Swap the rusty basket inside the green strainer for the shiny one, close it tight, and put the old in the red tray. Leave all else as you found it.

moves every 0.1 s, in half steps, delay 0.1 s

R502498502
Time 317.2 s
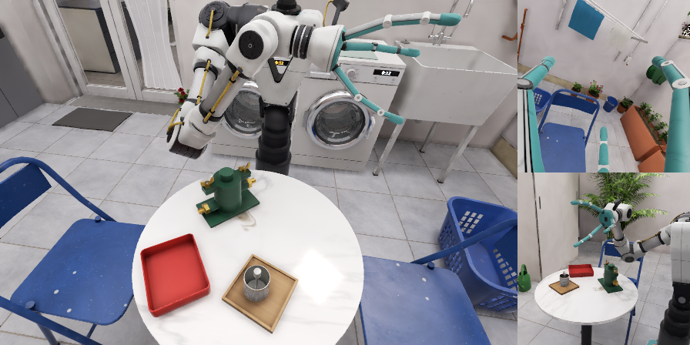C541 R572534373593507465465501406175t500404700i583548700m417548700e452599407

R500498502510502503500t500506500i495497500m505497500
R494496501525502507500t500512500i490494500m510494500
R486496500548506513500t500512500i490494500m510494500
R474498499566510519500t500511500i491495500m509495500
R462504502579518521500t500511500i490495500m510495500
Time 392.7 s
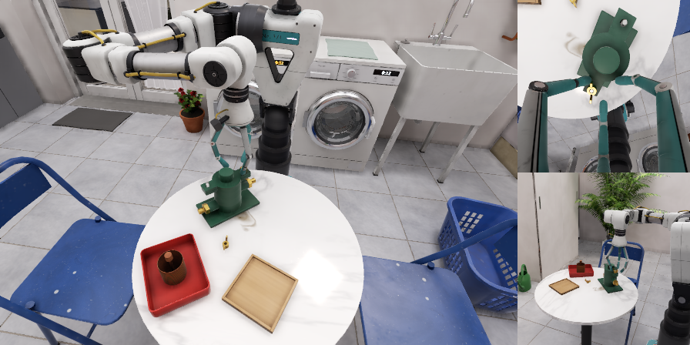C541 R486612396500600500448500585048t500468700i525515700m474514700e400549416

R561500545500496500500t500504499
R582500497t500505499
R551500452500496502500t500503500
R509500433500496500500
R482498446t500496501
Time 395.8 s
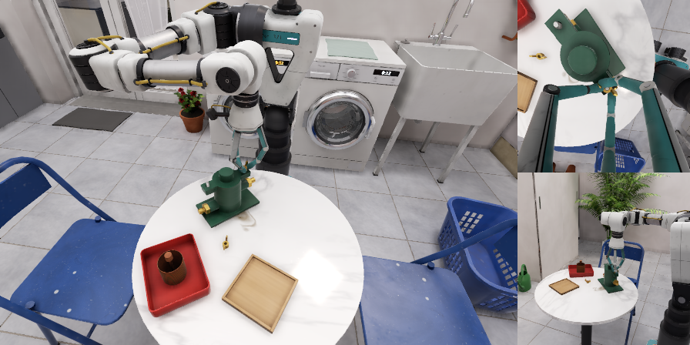C541 R493614392500600500556500583008t500494695i509491694m501513696e407551410

R497494508500576502500t500516493i473499489m514475489e496496502
R497494508500566500500t500514495i476502492m510477492
R499494510500550500500t500512496i478503493m507478493
R499494510500530500500t500511496i480504494m506479494
Rt500509497i482505495m504481495
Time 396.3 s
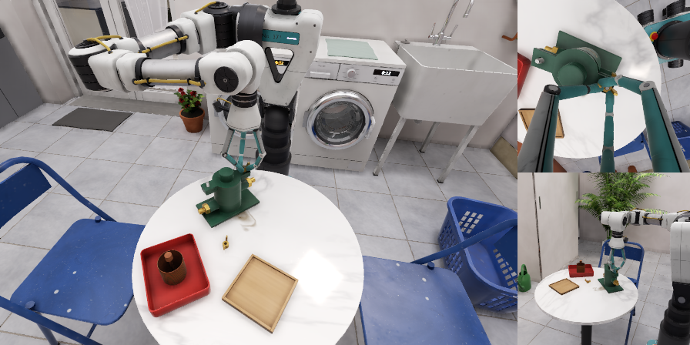C541 R492614392500600500588500547009t500493696i509490695m500513696e406551410

Rt500507497i485507496m501482496
Rt500506498i486508497m500483497
Rt501505499i488508498m499484498
R502498502t501506498i487508497m501484497
Rm505488497
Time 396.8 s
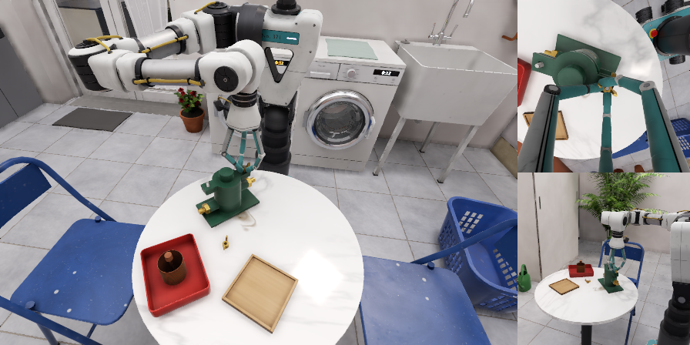C541 R492614392500600500590500544006t500493697i509492695m493504697e406551410

Rt501507498i484504496m513495495
hold
R504498502
hold
Rt500505498m509501497
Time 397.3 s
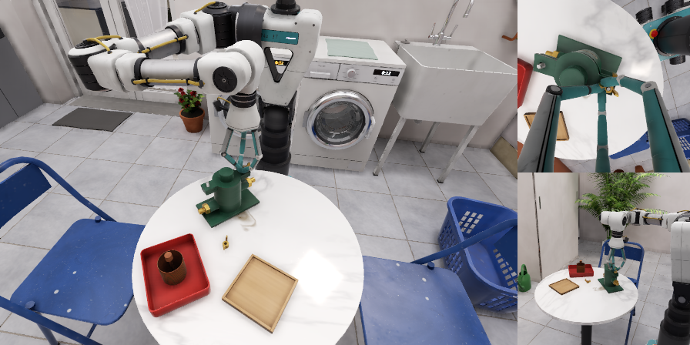C541 R492614392500600500590500544001t500496696i511494696m496499696e406551410

Rt500504498m508502497
Rt500503498i484498495m507503498
R507498505500488500500t500500499i491500498m503502499
R507496511500470500500t500497500i499500500m498502500
R507496511500454500500t500496500i500501500m497503500
R507496511500448500500t500496500i500502500m497505501
R505494508500456500500t500497500i501503500m498504501
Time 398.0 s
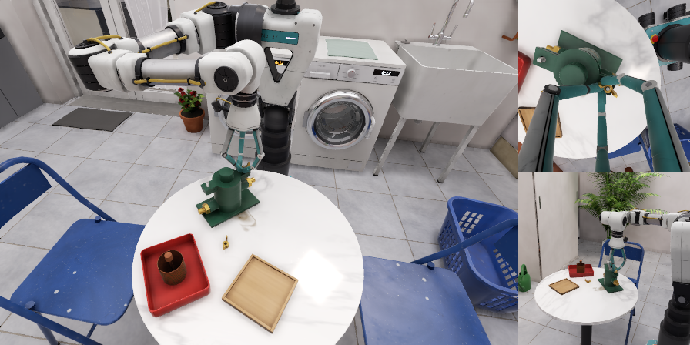C541 R492613392500600500584500555007t500492696i514493697m493500696e407551410

R503492506500468500500t500497500i502503500m499504500
R502482504500482500500t500490501i508511501m491507501
R502468504t500485502i512515502m487510502
R501452494500484500500t500486503i506515502
R498442482500468500500t500495502i500507502m496504502
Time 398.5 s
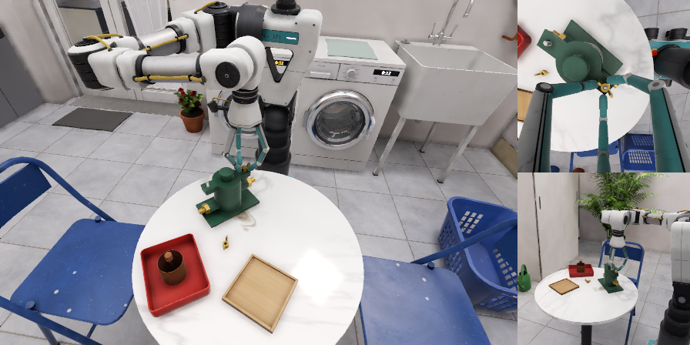C541 R492611393500600500570500572029t500479698i522504698m483509698e407550410

R491446455500442500500
R486458429500418500500t500502500i498500500m501500500
R481476405500404500500
R478492396500396500500t500501500m501499500
R478506392500394500500t500501500m500499500
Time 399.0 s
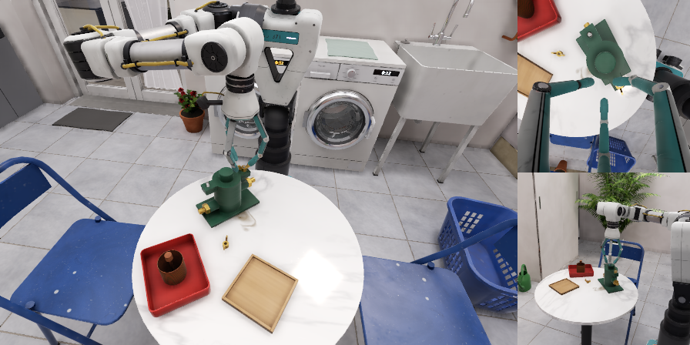C541 R490602383500600500535500594037t500474700i521512699m479513699e407545409

R478520394498392500500
R481536400498392500500
R482552407498392500500
R483568419498392500500
R486582431498392500500
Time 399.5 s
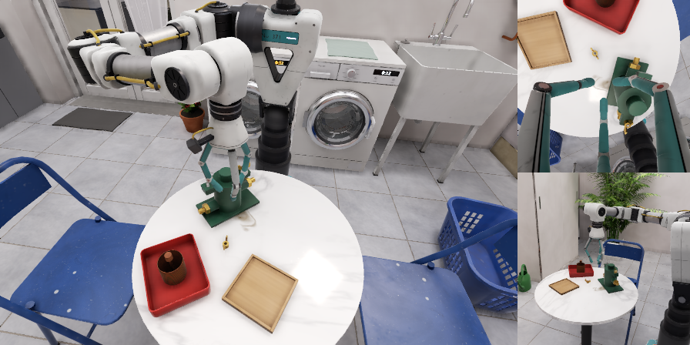C541 R485607361500600501460499592036t500475699i521512699m479512699e410547406

R490592449498392500500
R492602465498394500500
R498596478498402500500
R499586488498416500500
R502558496498440498500
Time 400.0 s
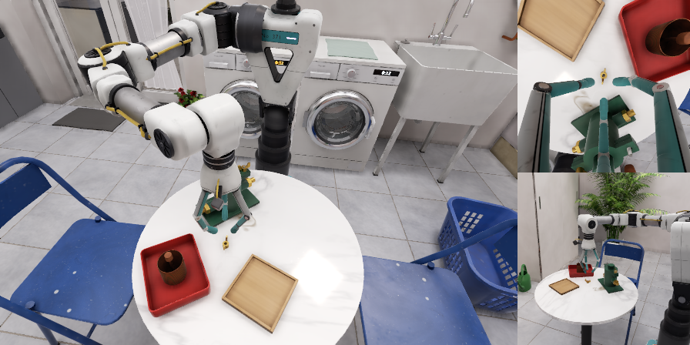C541 R482626350500600501408499539036t500475699i521512699m479512699e413555405

R502532500498466498500
hold
hold
R502498502
hold
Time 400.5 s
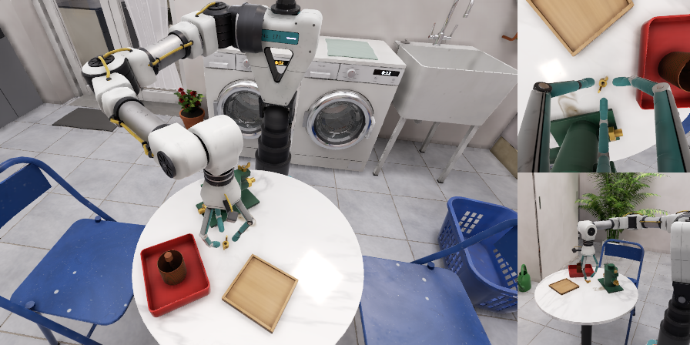C541 R482634349500600500401500513036t500475699i521512699m479512699e413558406

R502502502
R502512504500502502500
R502524504500504502500
R502534504
R502538504
R502532504
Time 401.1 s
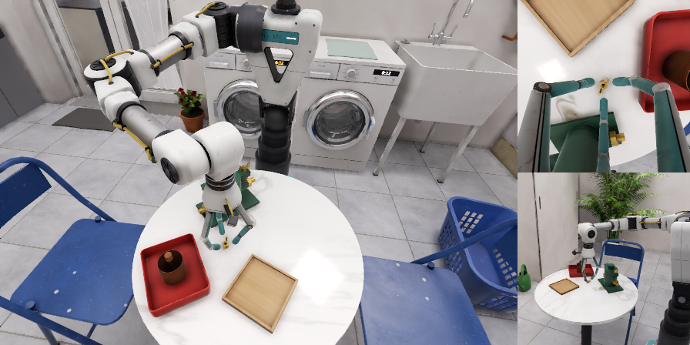C541 R482638349500600500401500514036t500475699i521512699m479512699e414560406

R502524502
R502514500
hold
hold
hold
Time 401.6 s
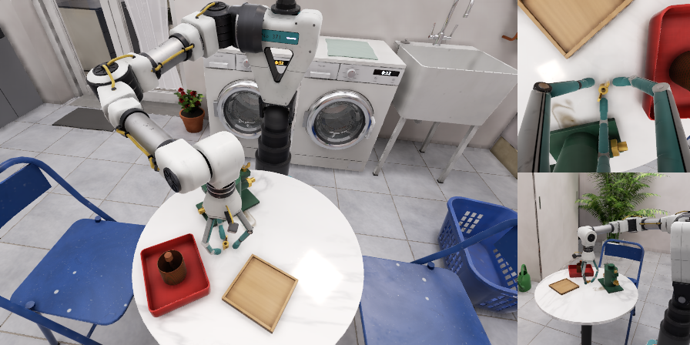C541 R482643349500600500401500514036t500476699i521512699m479512699e414562406

Rt500503500i498499500m503498500
Rt500505500i496498500m504498500
Rt500505500m504498500
Rt500505500i496498500m504498500
Rt500505500i496498500m504498500
Rt500505500m504498500
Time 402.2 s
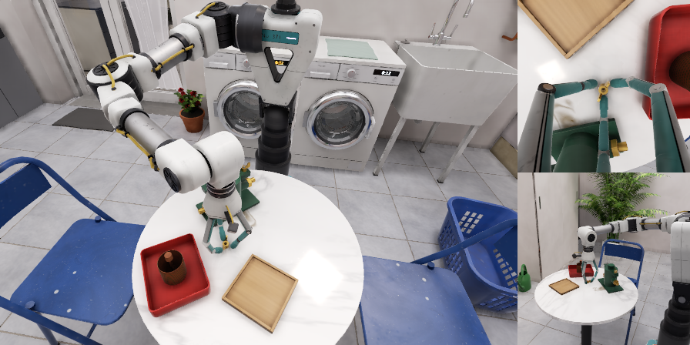C541 R482643349500600500401500514024t500482699i517509699m484509699e414562406

Rt500505500i496498500m504498500
Rt500505500i496498500m504497500
Rt500505500m504497500
Rt500500499i496498500m504497500
Rt500504498i497498499m504497498
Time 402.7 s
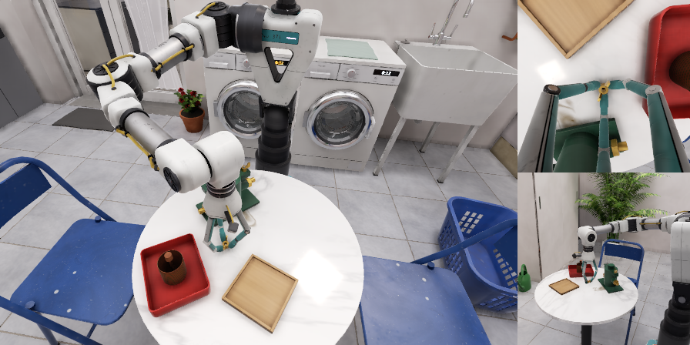C541 R482642349500600500401500514015t500487700i512507699m488508700e414562406

Rt500509497i492495497m509494496
Rt500514495i488492494m515491493
R502498502t500514495i487491494m515490493
R502494502
R502480502500498500500t500512496
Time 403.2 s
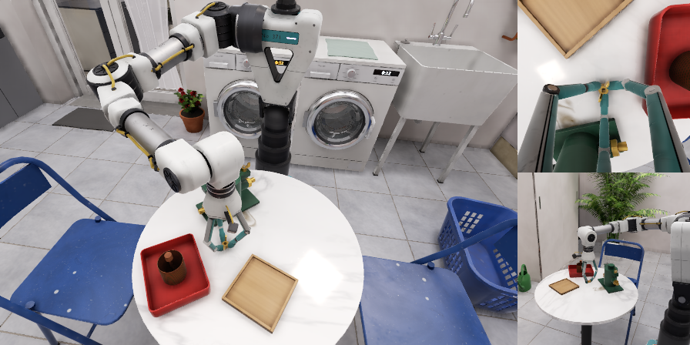C541 R482643349500600500401500514011t500488699i510506698m490508699e414562406

R502460502500494500500t500510497i490494496m512490495
R500432504500486500500t500508498i492495497m509491496
R499408506500478500500
R495382513500468500500t500509497
R491368523500462500500i492496497e477430507
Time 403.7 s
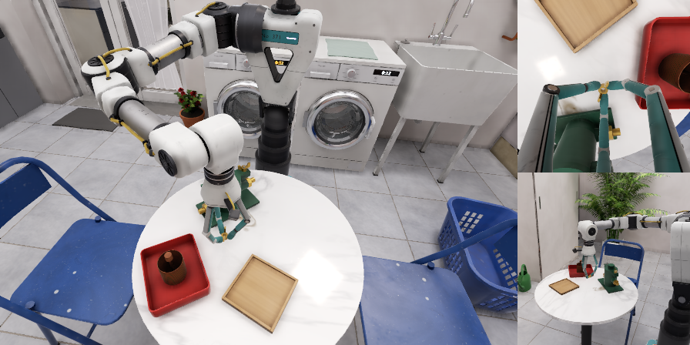C541 R482632350500600500400500506012t500487699i510506699m489507699e413558406

R482364540500458500500
R472374557502458500500
R462398575502458500500
R452424588502460502500t500511496i491494496m511490495
R445458601502462502500t500512496i489493495m513489494
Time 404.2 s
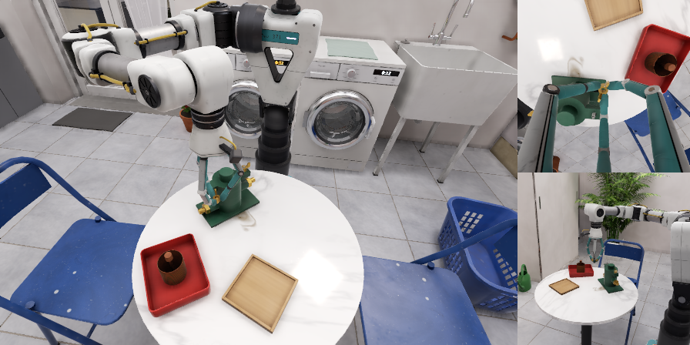C541 R477607360500600499403500476012t500488699i510506699m489507699e406544410

R447484601502466502500t500513496i488492495m514488494
R459512581502472500500
R474526553502480500500
R489524527
hold
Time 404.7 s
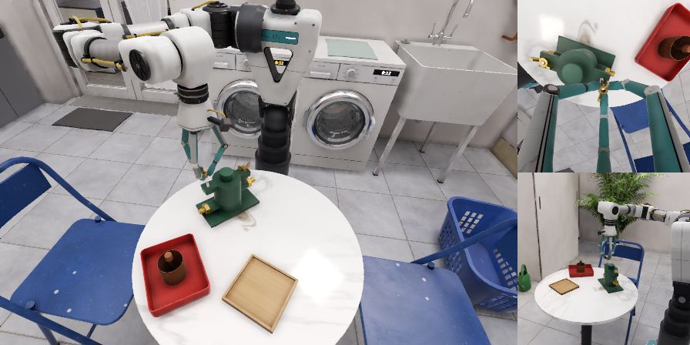C541 R467606377500600499410500456011t500488699i509506698m489507699e393544423

hold
R502498502
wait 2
R504498500500498500500
R508502497
R511504495500496500500
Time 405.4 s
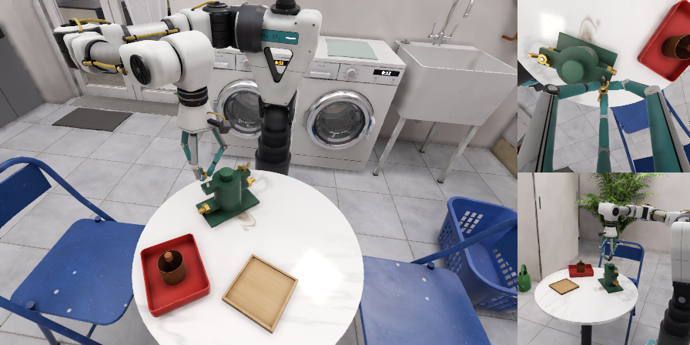C541 R467607377500600500411500455011t500488699i509506698m489507699e393545424

R513506494
R513504494500496500500
R509506495m514487493
R506508497
R502508500
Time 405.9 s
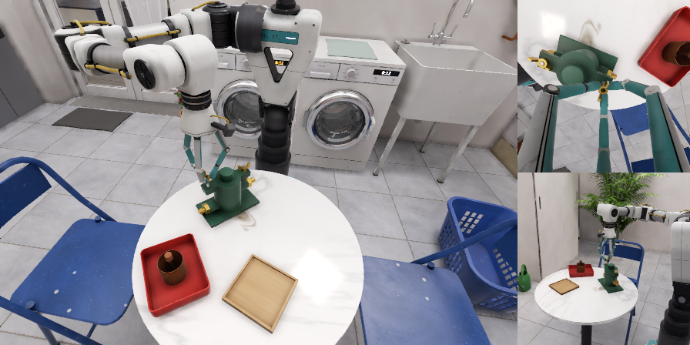C541 R469608376500600500412500453011t500488699i509506698m489507699e394546422

R502508502
R502508502
R502510502
R502510502
R502510502i490493496
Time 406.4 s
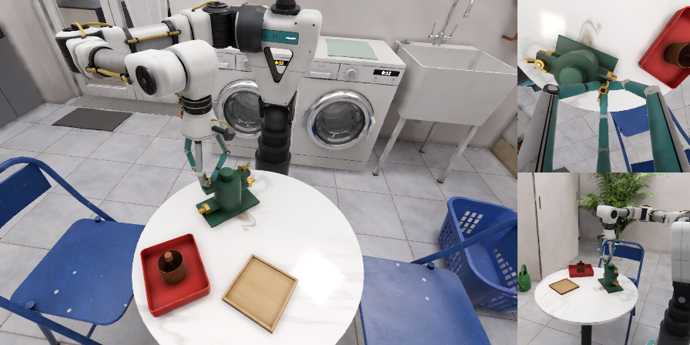C541 R469611376500600500412500453011t500488699i509506698m489506699e394547422

hold
hold
hold
R502498500498544502500
R502498500498590502500
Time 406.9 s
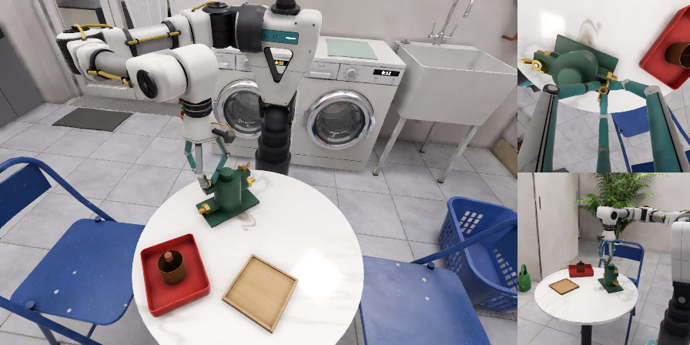C541 R469612376500600500412500453011t500488699i509506698m489506699e394547422

R502498500498626500500e496500504
R502498500500628500500
R502494500500594500500
R502490500500552500500
hold
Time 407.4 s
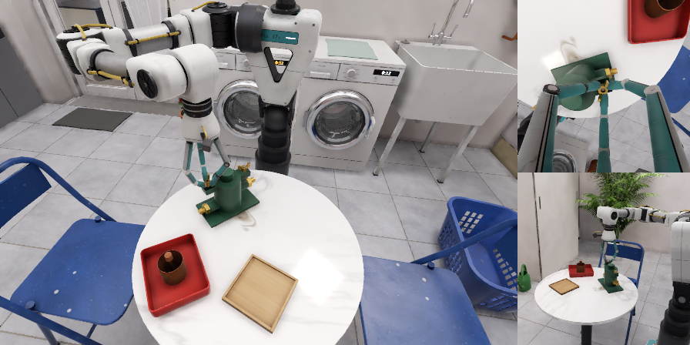C541 R469612376500600500403500523011t500488699i510505698m489507699e394547422

hold
Ri490495496m513486493
hold
hold
R502494500t500507498i495497498m507493497
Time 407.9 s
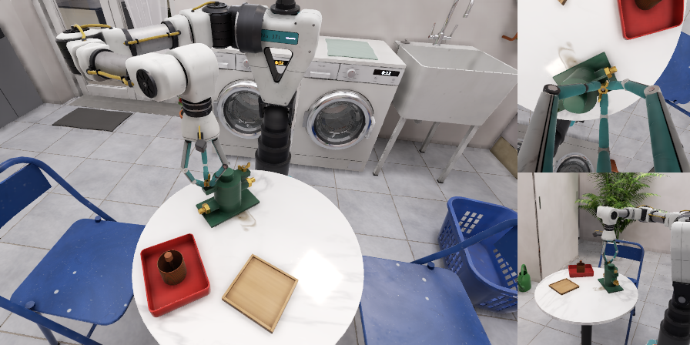C541 R469612376500600500405500531011t500488699i509505699m489507699e394547422

R502498500t500499500i500499500m501500500
Ri501500500m499500500
R502498502t500498500i502501500m499500500
R500498504t500498500i502501500m499500499
R496498504t500497500i503501500m498501499
R493496507t500492500i508504500m492504499
R491496507t500487500i512507500m488506500
R491496507t500489500i511507501
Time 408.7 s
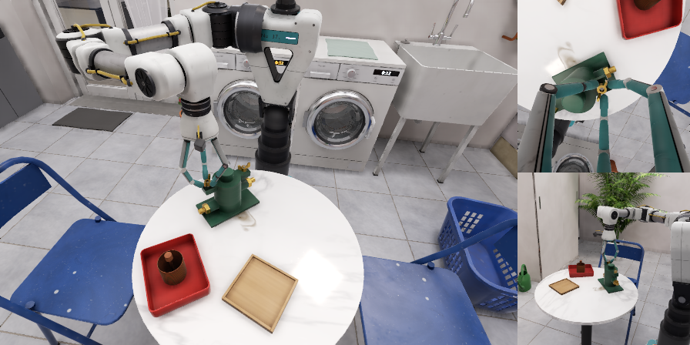C541 R468612376500600500405500531023t500482699i514508699m484510699e394547423

R488496503
R472496483
R450498467500498500500
R435498493500496500500
R440498537
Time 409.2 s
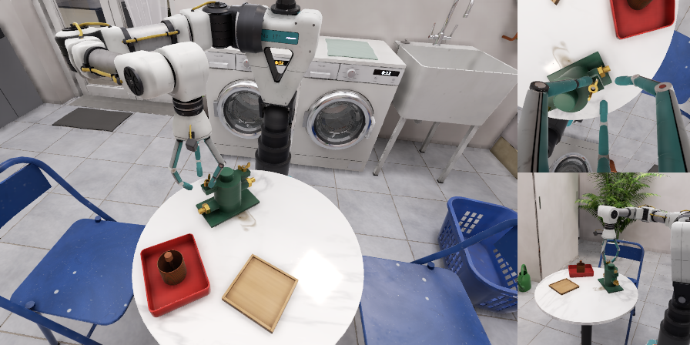C541 R463611374500600500405500531046t500471700i525515700m475514699e391547426

R480498573500496502500
R531498575500496502500t500504500
R572500530t500503500
R582500479500496500500t500501500e545500435
R541500435500496500500t500498500e538496447
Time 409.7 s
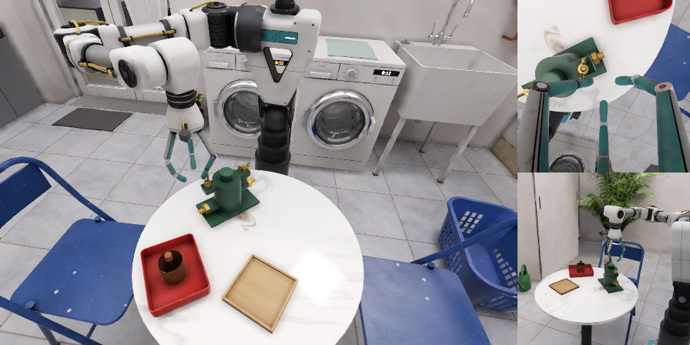C541 R461611383500600500404500528044t500474699i525515700m475515699e387548431

R489500423500496500500t500495500
R441498456500496500500
R420498507t500498500
R450498556498498500500
R501498578498498500500t500503500
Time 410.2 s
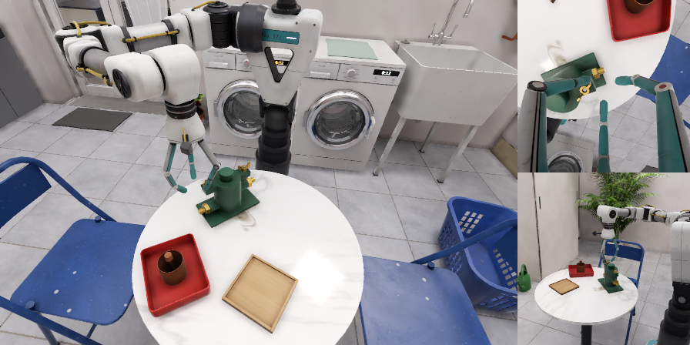C541 R459612374500600500403500525048t500467700i525515700m475514699e390547429

R556498554500496500500t500504500
R583500509t500503500
R563500453502494502500
R519500421t500497501
R461500438500496500500t500495501
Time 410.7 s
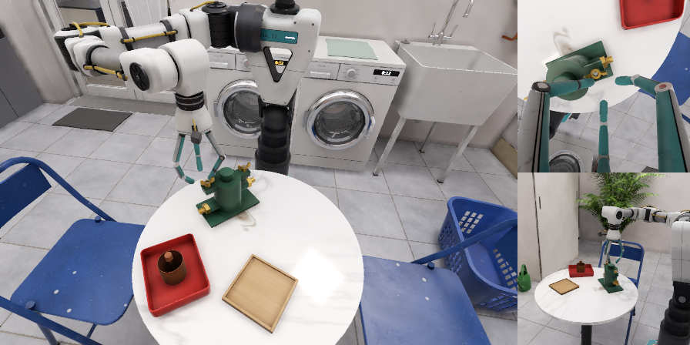C541 R465612381500600500403500523043t500475699i525515700m475514699e391548427

R425498478498498500500
R434498538498498500500e450494570
R474498575498496500500t500503499e459494561
R534498569t500504499
R574498534500496500500t500504499
